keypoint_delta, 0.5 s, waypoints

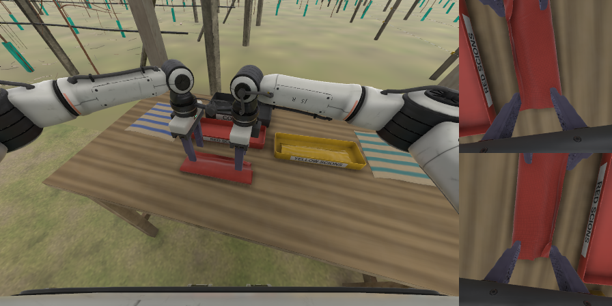R 38 408 330, 0 100 1, 24 -1 97, 59. L -119 409 369, 1 100 1, -24 1 -97, 59. Base. Head 0 49. Camera 472, 0 75 66, 100 0 0

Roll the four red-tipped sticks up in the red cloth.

R493513473499500491502501505 L493513473498499489501501503 E500500
